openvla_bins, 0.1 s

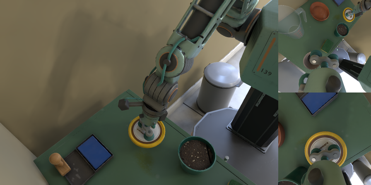R 17 123 662, -20 71 67, -37 -69 62, 0. L 307 207 338, -37 38 85, 28 -82 49, 40. Camera 639, -5 -64 -77

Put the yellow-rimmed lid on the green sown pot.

136 123 113 128 125 123 0 128 128 128 128 128 128 255
